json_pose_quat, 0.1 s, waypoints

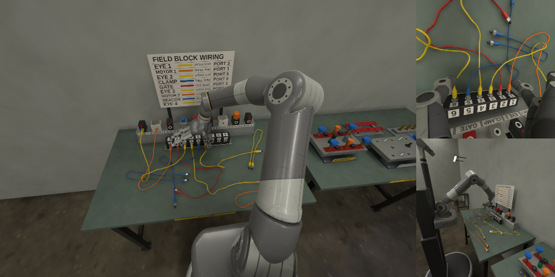R 601 140 140, -9 31 -95, -2 95 31, 118, tips 0 -75 176, 30 124 157, 0 67 178, -30 124 157. Base. Head -8 47. Camera 19 146 815, 67 -9 -73, -14 -99 0
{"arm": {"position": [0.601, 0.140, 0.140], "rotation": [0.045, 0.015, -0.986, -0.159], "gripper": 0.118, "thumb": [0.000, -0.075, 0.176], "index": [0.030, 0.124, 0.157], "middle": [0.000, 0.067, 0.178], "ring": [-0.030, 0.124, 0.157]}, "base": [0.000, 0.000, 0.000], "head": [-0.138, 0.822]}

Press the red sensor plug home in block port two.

{"arm": {"position": [0.608, 0.224, 0.113], "rotation": [0.007, 0.095, -0.995, -0.043], "gripper": 0.090, "thumb": [0.000, -0.062, 0.176], "index": [0.030, 0.125, 0.158], "middle": [0.000, 0.048, 0.178]}, "head": [-0.133, 0.824]}
